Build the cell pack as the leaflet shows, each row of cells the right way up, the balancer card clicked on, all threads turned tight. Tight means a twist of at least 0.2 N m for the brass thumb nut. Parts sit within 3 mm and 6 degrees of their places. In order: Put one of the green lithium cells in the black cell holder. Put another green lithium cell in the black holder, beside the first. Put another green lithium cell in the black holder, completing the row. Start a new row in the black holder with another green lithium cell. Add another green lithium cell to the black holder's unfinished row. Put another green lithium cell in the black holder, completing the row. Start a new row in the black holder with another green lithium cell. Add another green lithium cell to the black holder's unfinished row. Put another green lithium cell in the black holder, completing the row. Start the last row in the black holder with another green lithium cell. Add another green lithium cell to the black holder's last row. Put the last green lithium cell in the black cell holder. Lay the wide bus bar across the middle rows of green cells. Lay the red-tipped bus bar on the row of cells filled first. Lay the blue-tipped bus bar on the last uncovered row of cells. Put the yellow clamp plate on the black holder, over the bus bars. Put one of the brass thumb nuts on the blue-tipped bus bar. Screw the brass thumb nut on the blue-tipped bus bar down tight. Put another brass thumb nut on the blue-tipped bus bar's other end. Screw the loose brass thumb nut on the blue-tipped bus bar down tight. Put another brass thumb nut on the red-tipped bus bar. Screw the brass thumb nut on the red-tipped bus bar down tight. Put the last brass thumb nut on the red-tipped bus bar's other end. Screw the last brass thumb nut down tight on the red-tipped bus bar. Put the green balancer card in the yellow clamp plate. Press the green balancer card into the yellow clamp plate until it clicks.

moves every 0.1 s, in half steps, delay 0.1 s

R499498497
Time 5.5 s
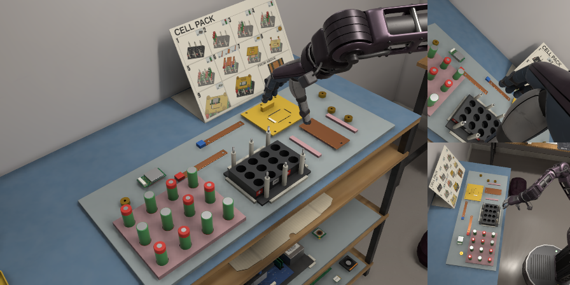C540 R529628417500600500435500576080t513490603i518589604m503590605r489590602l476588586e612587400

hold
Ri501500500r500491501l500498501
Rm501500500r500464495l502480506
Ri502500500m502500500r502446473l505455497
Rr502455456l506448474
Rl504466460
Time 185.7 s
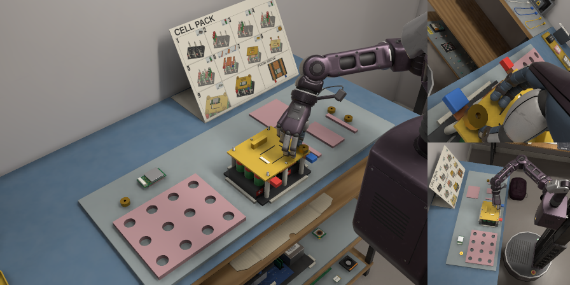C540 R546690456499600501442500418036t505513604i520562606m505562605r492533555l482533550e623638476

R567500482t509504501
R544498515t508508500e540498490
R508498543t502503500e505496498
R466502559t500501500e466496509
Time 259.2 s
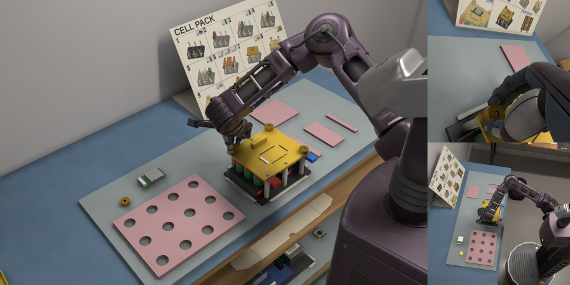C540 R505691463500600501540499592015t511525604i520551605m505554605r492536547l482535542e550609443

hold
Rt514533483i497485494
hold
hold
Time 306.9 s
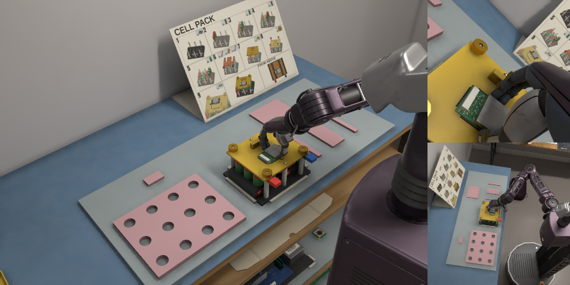C540 R530691458498600500436499577044t512511604i520568606m506567605r492534550l482534545e613635449

Rt501496500
R498494499t501500500m499503500r500500502l501499502
R498482499
R504476493t500502500l500500501
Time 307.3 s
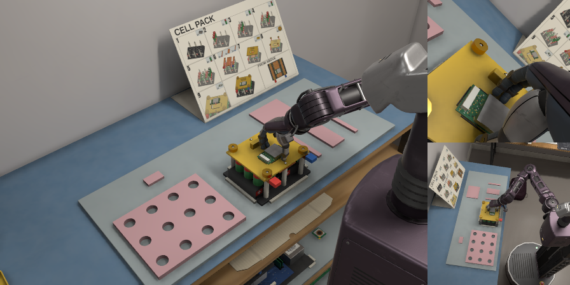C540 R530690458498600500436499577050t513507604i520570606m505569605r492533553l483532548e613635449

R511482479501502498500t500502500r500500501l500500501
R519492469499502497500i500499500m501500500r500500501
R518498467m501499500
R514500474499500497500r500501501l500501501
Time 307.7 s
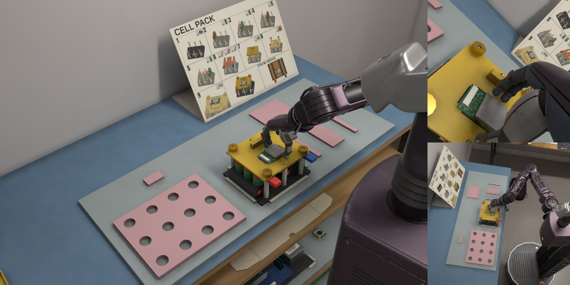C540 R533687454499600500437499578049t513509604i520570606m505571605r492533554l482532549e615635448

Rm500499500
R503500495
hold
hold
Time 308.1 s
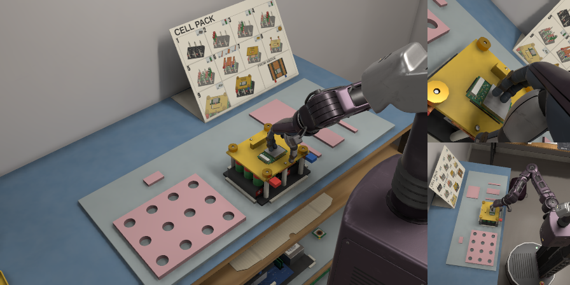C540 R535688452500600500437500578048t513509604i520569606m506570605r492534555l482533550e616635448

hold
R496502498
R496506498
R497510496
R499508497
R499508497
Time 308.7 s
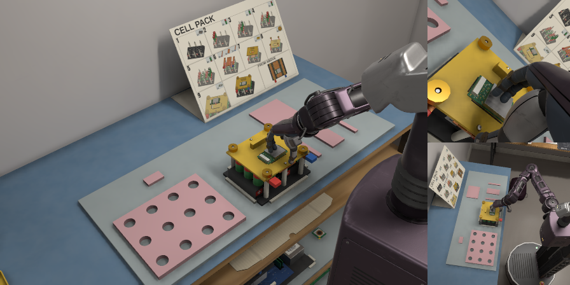C540 R534688452499600500437499578048t513509604i520569606m505569605r492534555l482533550e615635448

R499512497
R499514497499500497500
R499516497
R499518497i500501499
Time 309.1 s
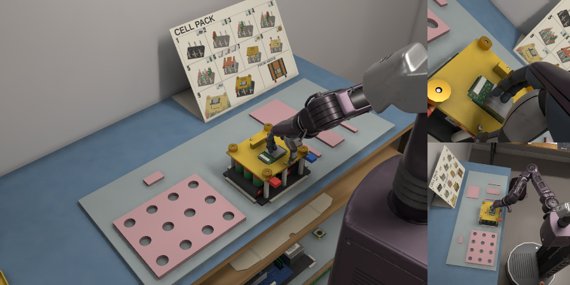C540 R534689452499600501437498578048t513509604i520569605m505569605r492534555l482533550e615635448

R501522498
R501524498i500501500m500501501
R501526498
R498500499496500498500
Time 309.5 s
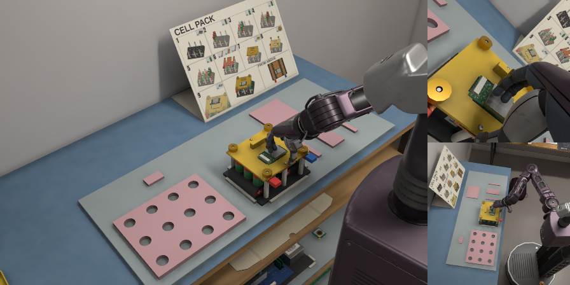C540 R534689452498600503437497578048t513509604i520569604m505569604r492534555l482533550e615636448

hold
hold
Ri500499500
hold
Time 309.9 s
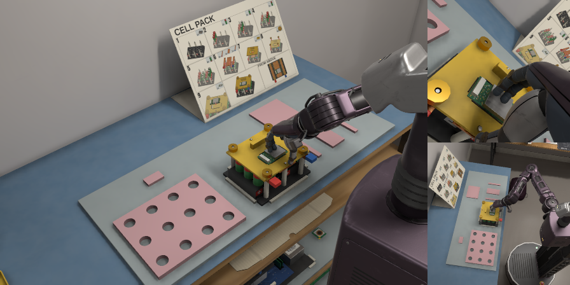C540 R534689452498600502437498578048t513509604i520570605m505569605r492534555l482533550e616636448

hold
R499486497497500496500t500494500i500506500m501508501
R503466499m501509501
R511440504m500507500
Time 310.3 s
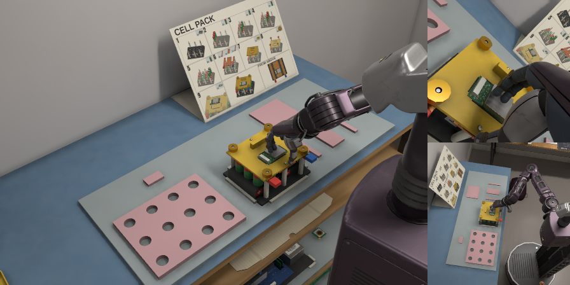C540 R534688452499600501437499578050t513508605i520571605m505571606r492534555l482533550e615635448

R528424511m500501499
R551420523m500498499
R569424533
R574434536m500499500
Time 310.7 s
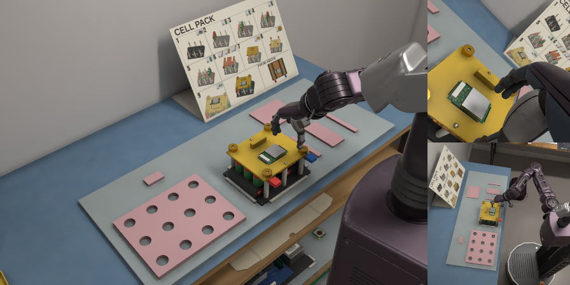C540 R541673455500600500437500578060t513503604i520576605m506576605r492534555l482533550e626633442

R568442530
R551456523
R534470516
R516484509
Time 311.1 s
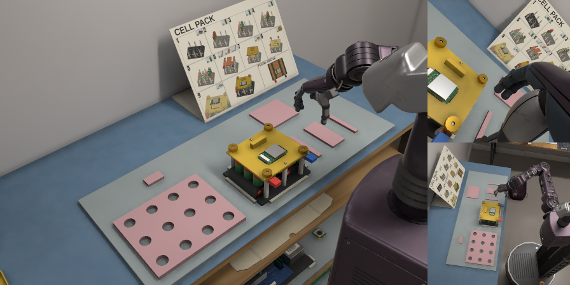C540 R553664460500600500437500578060t513503604i520576605m506576605r492534555l482533550e634634436

hold
hold
hold
R498500499
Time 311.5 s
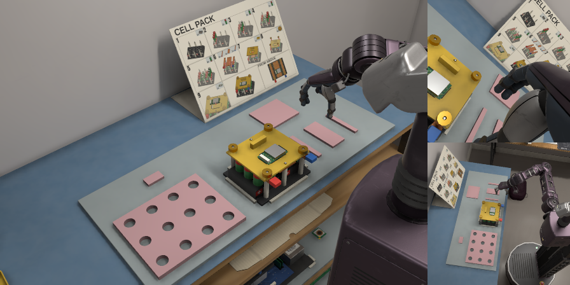C540 R555662462500600500437500578060t513503604i520576605m506576605r492534555l482533550e635634435

hold
hold
hold
hold
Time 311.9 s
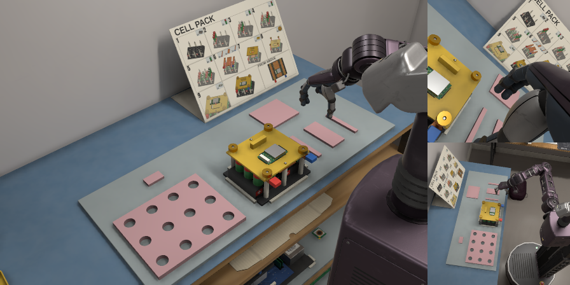C540 R555662462500600500437500578060t513503604i520576605m506576605r492534555l482533550e635634435

hold
hold
hold
hold
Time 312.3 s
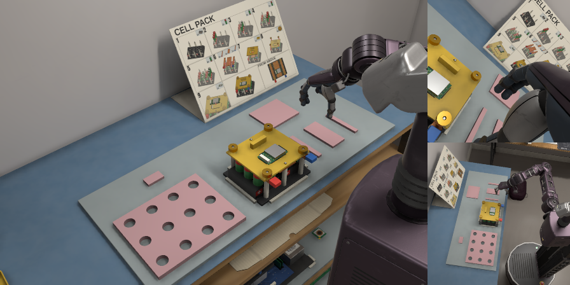C540 R555662462500600500437500578060t513503604i520576605m506576605r492534555l482533550e635634435

done
